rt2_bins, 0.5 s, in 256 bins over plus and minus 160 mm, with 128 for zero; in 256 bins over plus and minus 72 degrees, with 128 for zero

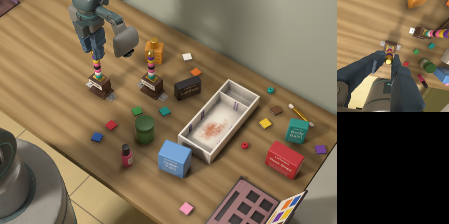R 454 105 169, 0 0 -100, 2 -100 0, 20. Base. Camera -119 -652 1176, 44 39 -81, 66 -75 0

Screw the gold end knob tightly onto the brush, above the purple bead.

0 126 128 128 129 128 108 210 128 128 128
